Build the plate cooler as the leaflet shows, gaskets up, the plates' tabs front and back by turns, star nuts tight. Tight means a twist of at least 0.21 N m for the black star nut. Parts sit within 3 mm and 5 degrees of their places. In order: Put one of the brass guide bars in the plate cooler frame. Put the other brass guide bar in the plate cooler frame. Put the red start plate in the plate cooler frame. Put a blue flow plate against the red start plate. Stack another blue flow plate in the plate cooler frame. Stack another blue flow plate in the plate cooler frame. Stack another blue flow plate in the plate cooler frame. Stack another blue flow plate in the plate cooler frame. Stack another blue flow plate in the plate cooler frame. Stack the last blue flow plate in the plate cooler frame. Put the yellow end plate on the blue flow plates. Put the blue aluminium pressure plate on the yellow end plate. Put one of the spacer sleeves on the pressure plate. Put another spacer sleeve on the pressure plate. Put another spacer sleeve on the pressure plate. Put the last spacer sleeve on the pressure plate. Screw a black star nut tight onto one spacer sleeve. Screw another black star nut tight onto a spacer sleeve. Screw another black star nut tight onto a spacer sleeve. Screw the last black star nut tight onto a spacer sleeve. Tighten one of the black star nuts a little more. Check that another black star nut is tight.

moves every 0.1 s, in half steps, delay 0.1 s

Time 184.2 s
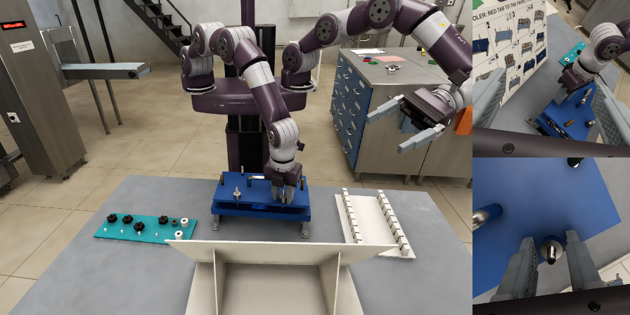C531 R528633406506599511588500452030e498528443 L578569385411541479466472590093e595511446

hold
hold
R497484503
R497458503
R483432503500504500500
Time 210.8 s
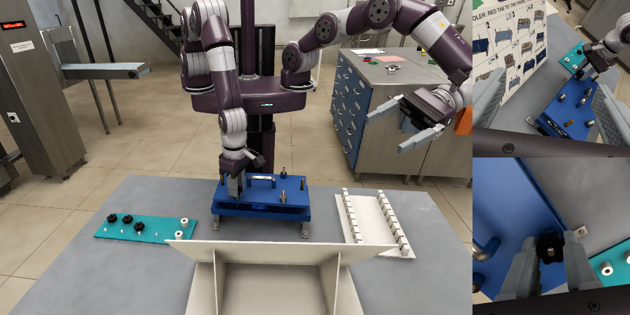C531 R494629411499600500440500420028e481512447 L578569385411541479466472590093e595511446

hold
hold
R500496500497500497500
hold
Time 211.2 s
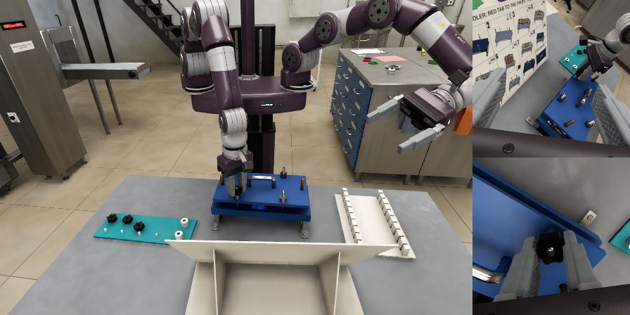C531 R494629411499600500417500444028e481512447 L578569385411541479466472590093e595511446

hold
R500496500499452499514
R500496500499402499511
R500498503500380500500
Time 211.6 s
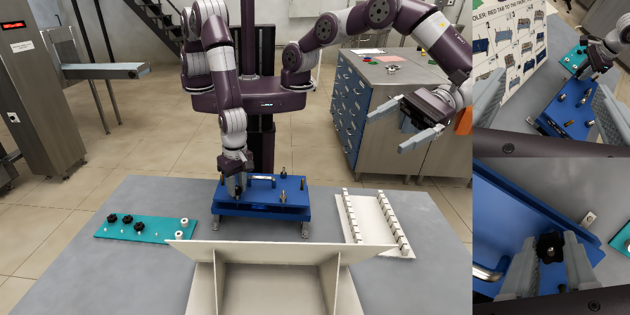C531 R494628411500600500424500435038e481512447 L578569385411541479466472590093e595511446

R499500504500380500500
R497500503499378501500
R497498503499378501500
R499498501499378501500
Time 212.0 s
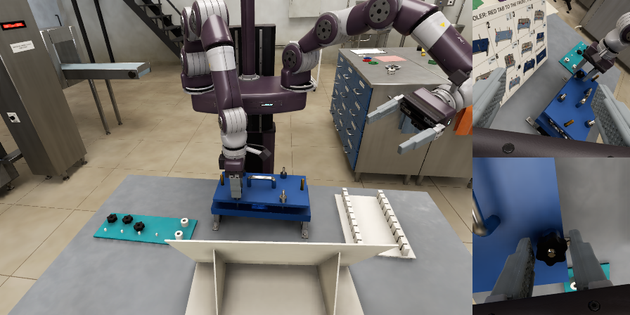C531 R494628411500600500489500401039e481511447 L578569385411541479466472590093e595511446

R499498501500378500500
R499498501500378500500
R497498503499380501500
R497498503499380501500
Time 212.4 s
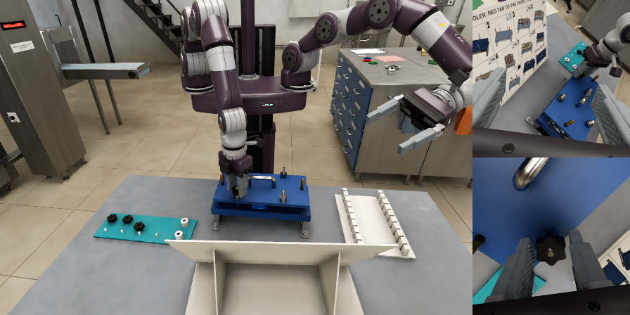C531 R494628411501600500577499436039e481511447 L578569385411541479466472590093e595511446

R499498504500378503500
R499498501500378503500
R499498501499378501500
R499498501499380501500
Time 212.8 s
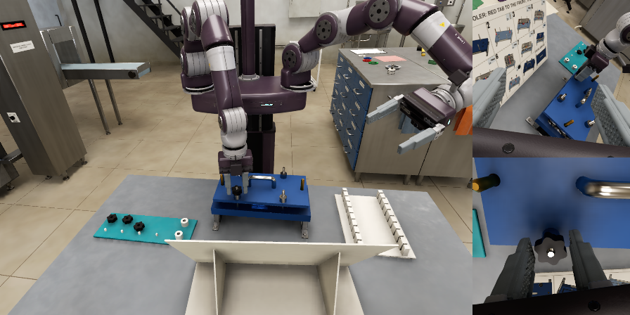C531 R494628411500600500598500518039e481511447 L578569385411541479466472590093e595511446

R497500503499380501500
R497500503499378501500
R497498503499378501500
R499498501499378501500
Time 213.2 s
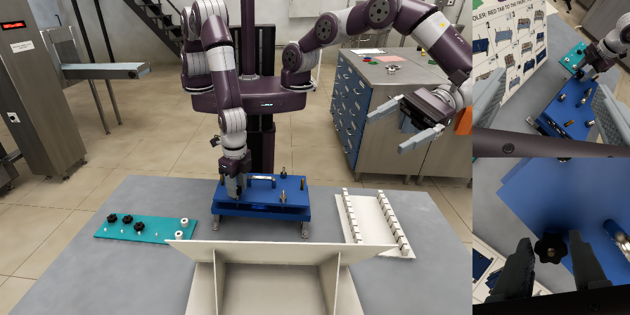C531 R494629411500600500550500587039e481512447 L578569385411541479466472590093e595511446

R499498501499378501500
R499498501499380501500
R497498503499380501500
R497498503499378501500
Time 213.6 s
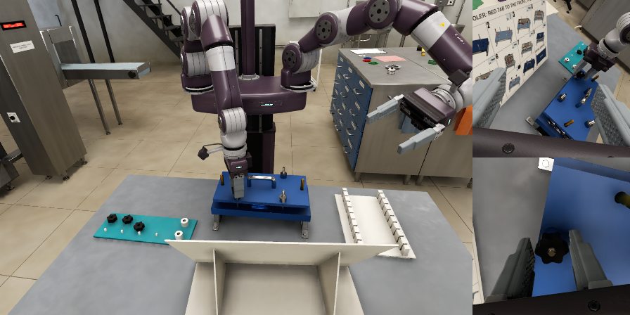C531 R494628411501600500475501597039e481512447 L578569385411541479466472590093e595511446

R497498503499394501461
R500498503500474500500
R500498503500562500500
R500498503501610499500
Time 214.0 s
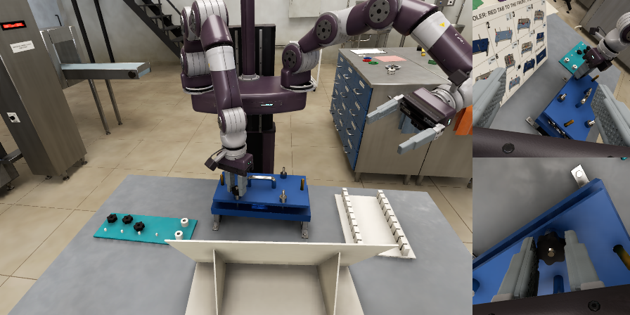C531 R494628411501600500418501557031e481512447 L578569385411541479466472590093e595511446

R500498503501622499500
R500498503501622499500
R500498503501622499500
R500498503500620497500
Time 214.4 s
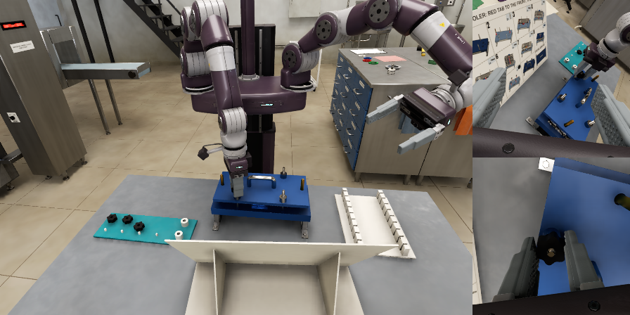C531 R494628411500600500484500599030e481512447 L578569385411541479466472590093e595511446

R500498503500620497500
R500498503500620497500
R500498503501620496500
R500498503501620496500
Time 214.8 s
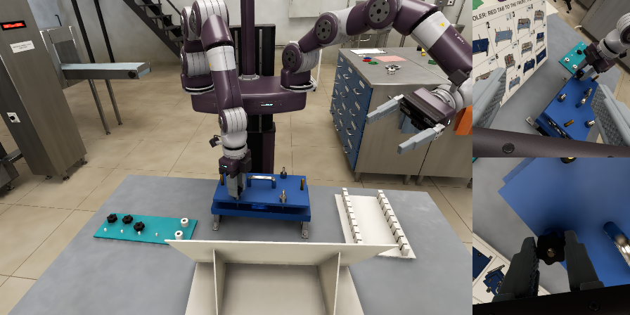C531 R494628411500600499556501583030e481511447 L578569385411541479466472590093e595511446

R499498501501620496500
R499498501500620497500
R499498501500620497500
R499498501500618497500
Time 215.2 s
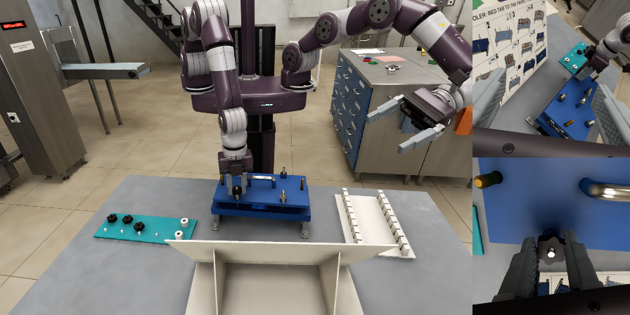C531 R494628411500600500599500511030e481512447 L578569385411541479466472590093e595511446

R499498501500618497500
R499498501500620497500
R499498501500620497500
R499498501499620499500
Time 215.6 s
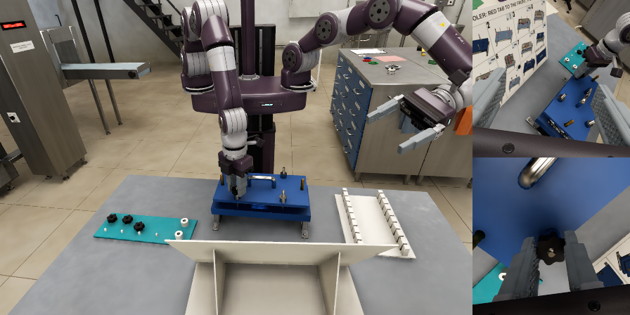C531 R494628411500600500566500425030e481512447 L578569385411541479466472590093e595511446

R499498501499618499500
R499498501499618499500
R499498501499620499500
R499498501500620497500
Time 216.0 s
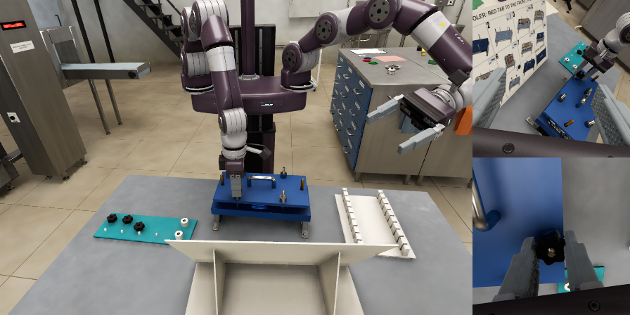C531 R494629411500600500486500401030e481512447 L578569385411541479466472590093e595511446

R499496501500612497500
R499496501501572499500
R499496501500528500500
hold
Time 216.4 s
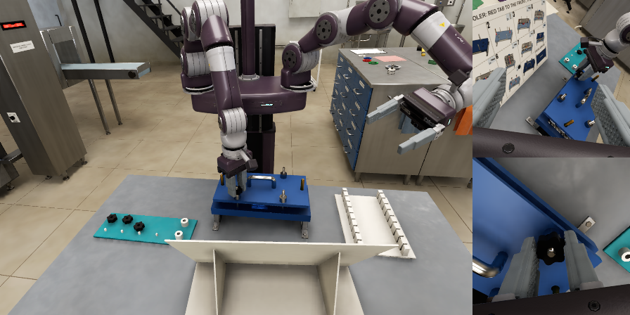C531 R494629411500600500424500435030e481512447 L578569385411541479466472590093e595511446

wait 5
R499494501
hold
hold
R499494501500500500514
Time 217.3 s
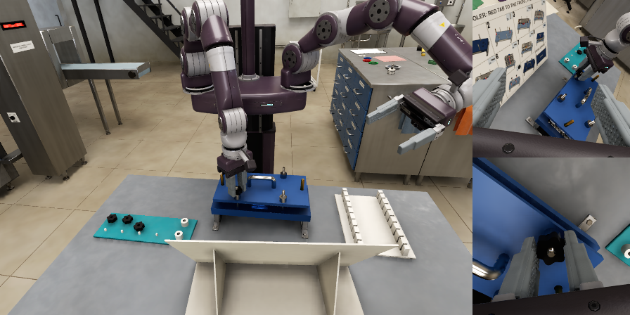C531 R494629411500600500423500437030e481512447 L578569385411541479466472590093e595511446

R499494501500500500509
hold
hold
hold
